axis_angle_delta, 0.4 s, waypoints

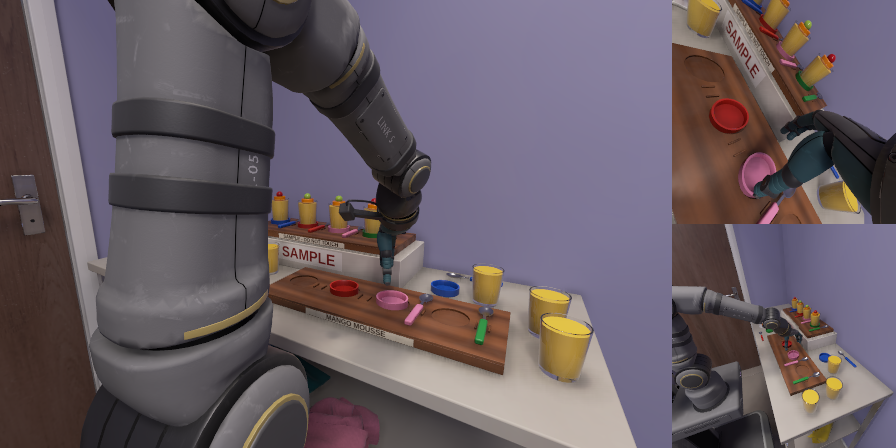R 471 48 80, 1 1 -100, 93 38 1, 72, tips 12 -3 105, 20 81 106, 6 82 105. Base. Camera -40 -154 283, 83 51 -21, 52 -85 0

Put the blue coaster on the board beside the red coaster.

position: 7.1 -6.8 -1.2; rotation: -0.02 0.01 -1.00 15.8; thumb: 0.0 0.0 0.0; index: 0.0 0.0 0.0; middle: 0.0 0.0 0.0
